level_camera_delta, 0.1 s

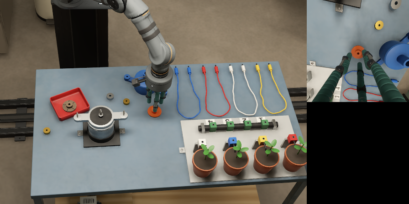R 118 1571 1124, -1 100 0, -86 -1 51, 39. Camera 1634, 6 81 58, 100 -7 0

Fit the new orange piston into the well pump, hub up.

R501502499499500499500
